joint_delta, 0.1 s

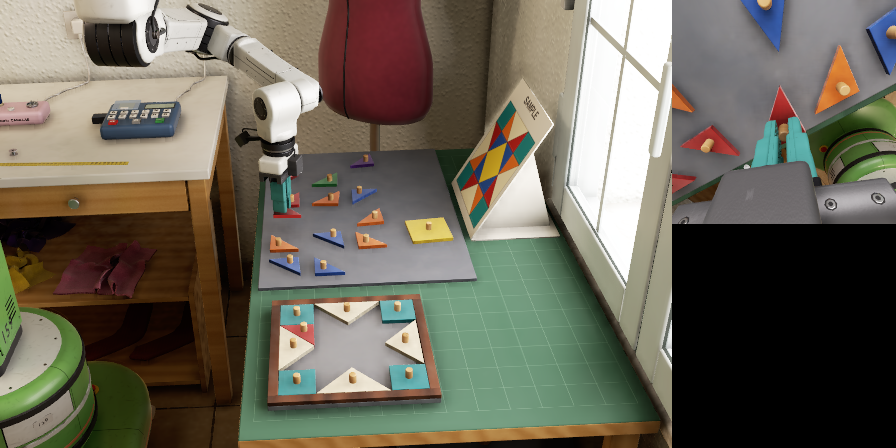R joints -79 76 114 129 -64 -81 -32, 591 63 805, 0 0 -100, -39 -92 0, 10. Torso joints 400. Base. Camera 653 -1467 1652, 3 86 -51, 100 -5 -3

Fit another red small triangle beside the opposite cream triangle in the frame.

R584467465486499459435490 B500500500
